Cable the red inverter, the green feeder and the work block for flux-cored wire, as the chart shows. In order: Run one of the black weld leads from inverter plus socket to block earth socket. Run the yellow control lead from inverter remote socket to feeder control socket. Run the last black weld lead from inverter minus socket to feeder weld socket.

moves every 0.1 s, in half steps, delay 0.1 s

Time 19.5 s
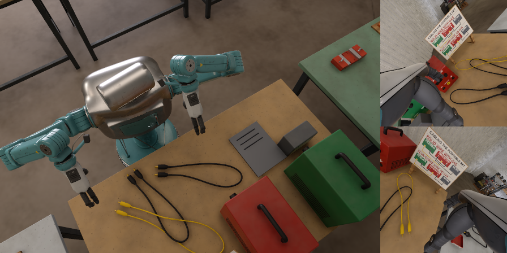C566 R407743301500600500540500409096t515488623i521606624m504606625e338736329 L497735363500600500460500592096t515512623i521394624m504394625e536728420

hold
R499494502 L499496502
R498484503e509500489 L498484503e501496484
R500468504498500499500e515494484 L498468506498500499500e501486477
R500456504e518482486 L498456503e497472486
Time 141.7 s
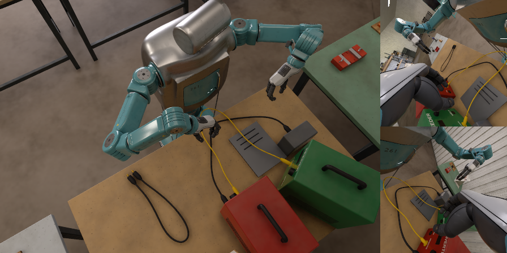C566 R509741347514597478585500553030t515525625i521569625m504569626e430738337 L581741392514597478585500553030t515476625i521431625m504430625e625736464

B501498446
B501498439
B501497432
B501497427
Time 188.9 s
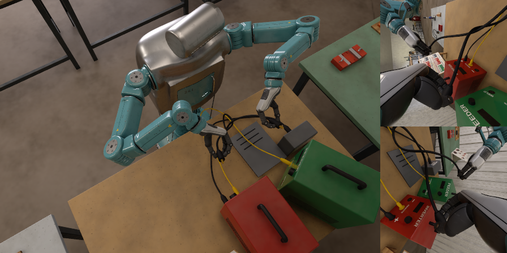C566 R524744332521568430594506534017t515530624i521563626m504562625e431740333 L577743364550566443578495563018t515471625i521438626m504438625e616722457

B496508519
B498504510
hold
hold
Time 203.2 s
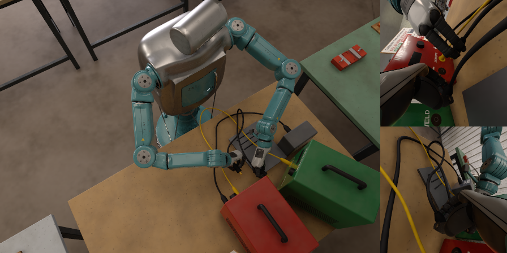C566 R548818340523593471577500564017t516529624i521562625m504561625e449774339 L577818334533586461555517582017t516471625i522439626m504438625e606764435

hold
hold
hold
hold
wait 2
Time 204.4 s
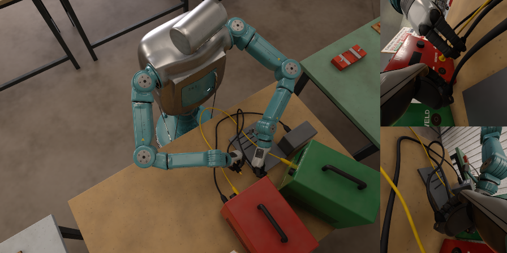C566 R548818340523593471577500564017t516529624i521562625m504561625e449774339 L577818334533586461554517582017t516471625i522439626m504439625e605764435

hold
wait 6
Lt502476491
hold
hold
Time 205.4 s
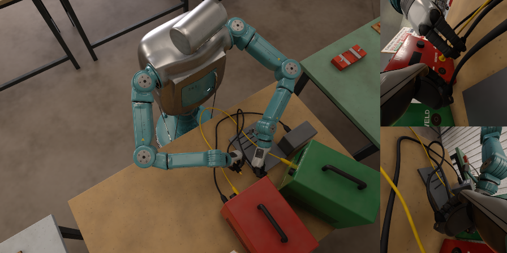C566 R548818340523593471577500564017t516529624i521562625m504561625e449774339 L577818334533586461554517582017t515471625i521439626m504438625e605764435

hold
hold
hold
hold
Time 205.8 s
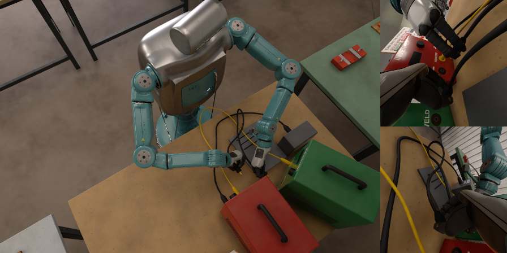C566 R548818340523593471577500564017t516529624i521562625m504561625e449774339 L577818334533586461554517582017t515471624i521439626m504438625e605764435

hold
hold
hold
hold
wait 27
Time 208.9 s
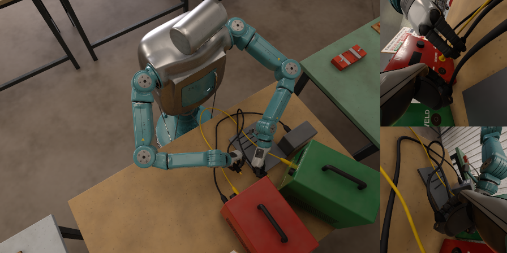C566 R548818340523593471577500564017t516529624i521562625m504561625e449774339 L577818334533586461554517582017t515471624i521439626m504438625e605764435

Lt504477492i499516494
hold
hold
hold
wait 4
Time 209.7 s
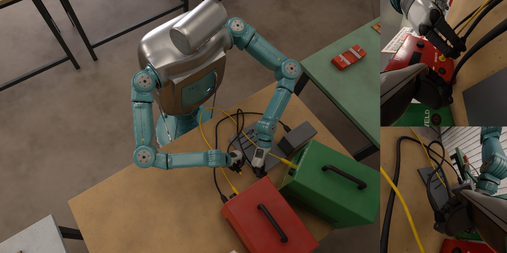C566 R548818340523593471577500564017t516529624i521562625m504561625e449774339 L577818334533586461554517582017t515471624i521439626m504438625e605764435

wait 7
Rt502522493m501493497
hold
hold
hold
hold
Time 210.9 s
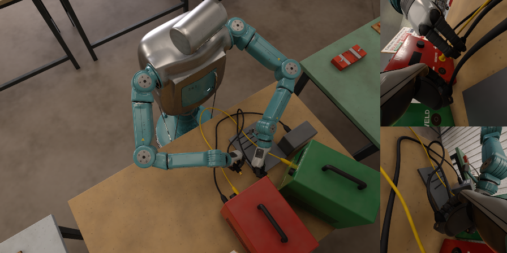C566 R548818340523593471577500564017t516529624i521562625m505562625e449774339 L577818334533586461554517582017t515471624i521439626m504438625e605764435

hold
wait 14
Rt503522492
hold
hold
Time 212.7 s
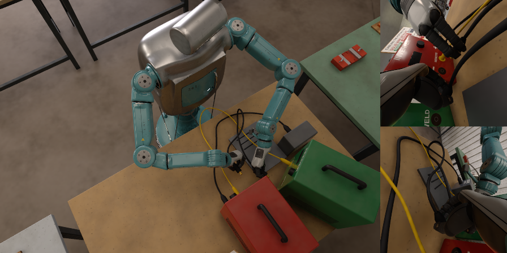C566 R548818340523593471577500564017t516529624i521562625m505562625e449774339 L577818334533586461554517582017t515471624i521439626m504438625e605764435

hold
hold
hold
hold
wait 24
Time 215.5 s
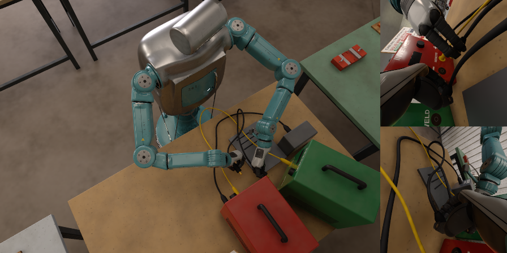C566 R548818340523593471577500564017t516529624i521562625m505562625e449774339 L577818334533586461554517582017t515471624i521439626m504438625e605764435

hold
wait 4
Lt503477493m501507497
hold
hold
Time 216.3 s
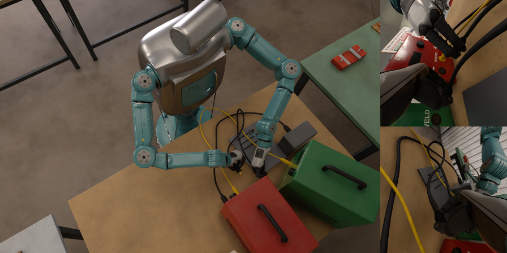C566 R548818340523593471577500564017t516529624i521562625m505562625e449774339 L577818334533586461554517582017t515471624i521439626m504438625e605764435

hold
hold
hold
hold
hold
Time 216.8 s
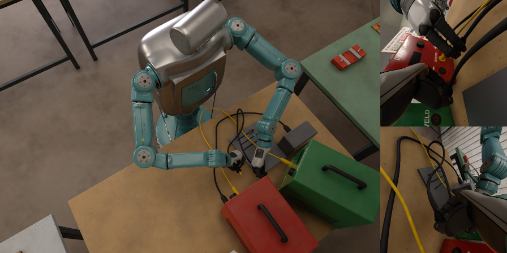C566 R548818340523593471577500564017t516529624i521562625m505562625e449774339 L577818334533586461554517582018t515471625i521440626m505438625e605764435

hold
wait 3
Lt504477492i499514495
hold
hold
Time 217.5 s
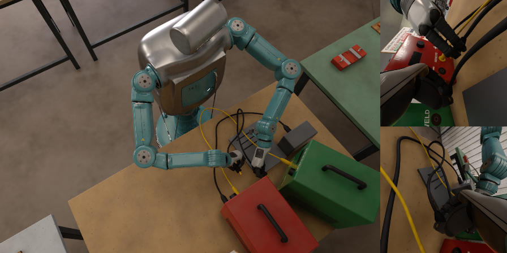C566 R548818340523593471577500564017t516529624i521562625m505562625e449774339 L577818334533586461554517582018t515471625i521440626m505438625e605764435

hold
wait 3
L510500495498498496500
L521500489495494492500
L532502483493488489500
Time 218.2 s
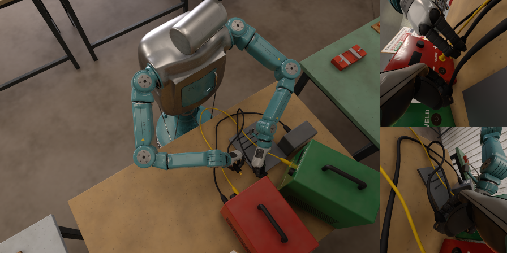C566 R548818340523593471577500564017t516529624i521562625m505562625e449774339 L578818333534585460554517582017t515471625i521440626m505438625e605764435

L539502480491486487500
L539502480491488487500
L533502481494492491500
L527500484
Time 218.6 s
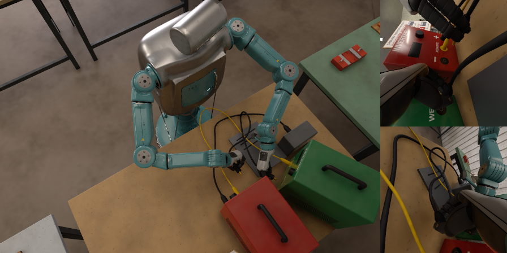C566 R548818340523593471577500564017t517529624i521562625m505561625e449774339 L586819330544580459548517586017t515471625i521440626m505438625e604767435

L522500488
L515498491
L511500493
hold
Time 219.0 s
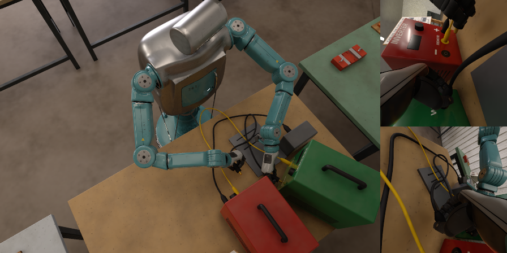C566 R548818340523593471577500563017t517530624i521563625m505561625e449774339 L590819327546579459548517586017t515471625i521440626m505438625e603767434

hold
hold
Lt505467486i499520492m500509496
Lt506463483i499523490m500511495
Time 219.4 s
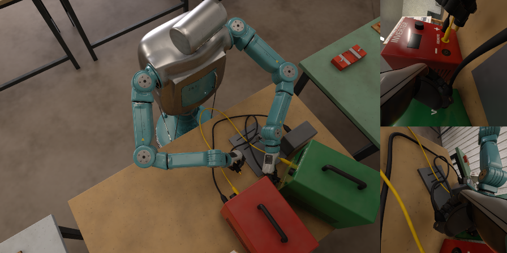C566 R548818340523593471577500563017t517530624i521563625m505561625e449774339 L591819327546579459548517586017t515471625i521440626m505439625e603767433

L508500495t506462483
L511500493
L516498493t505463483
L519498493499498497500
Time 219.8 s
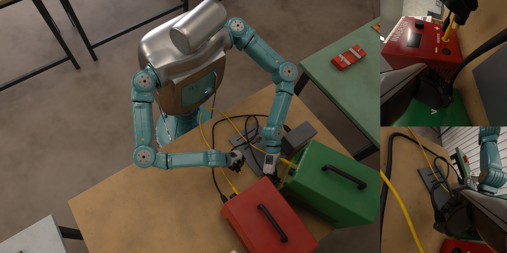C566 R548818340523593471577500563017t517530624i521563625m505561625e449774339 L592819326545579459548518586016t517471625i523440626m505439625e603766433

L521498492
Rt501521493 L520498494
L525498494
L529500492
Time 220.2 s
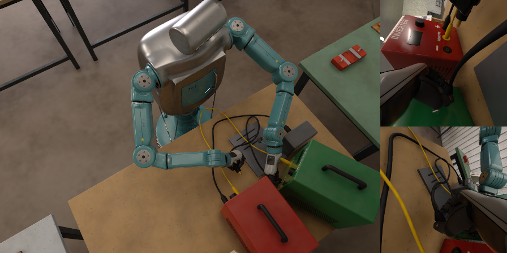C566 R548818340523593471577500563017t517530624i521563625m505561625e449774339 L593818325545579459548518586016t518470625i524440626m505439624e603766433

R503500499 L528500494
L527500495t501464484i496524489
hold
hold
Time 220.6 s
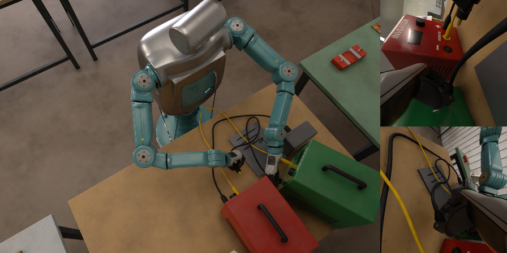C566 R548818340523593471577500563017t517530624i521563625m505561625e449774339 L594818325545579458548518586016t519470625i521439626m505440624e603765433

hold
hold
L531502496
Rt500521493i499486495 L534504495
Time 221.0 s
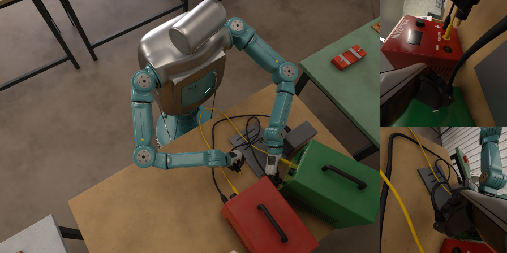C566 R548818340523593471577500563017t517530624i521563625m505561625e449774339 L594818325545579458549518585016t519471625i519440626m504440624e603765432

L534504495
hold
hold
L523502498
L516502501
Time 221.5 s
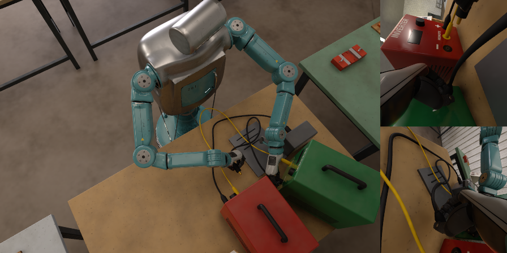C566 R548818340523593471577500563017t517530624i521563625m505561625e449774339 L594818325545579458549518585016t519471625i519440625m504440624e603765432

L511502502501496498500
L505502503
L501502503
L495502504
